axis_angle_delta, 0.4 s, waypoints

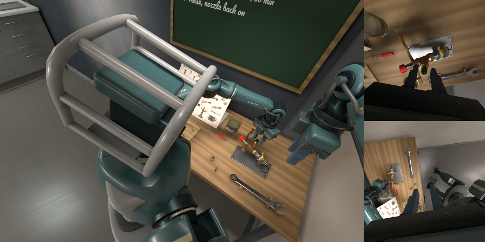R 358 -160 505, 1 0 -100, -80 -60 0, 28. L 588 54 183, -1 1 -100, 3 -100 -1, 31. Base. Camera -7 -249 850, 31 60 -73, 92 -39 7

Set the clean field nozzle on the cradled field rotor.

right position: 0.0 0.0 0.0
left position: -0.8 0.5 3.4; rotation: 0.00 -0.03 1.00 18.8; gripper: 3.2
base: 0.0 0.0 0.0
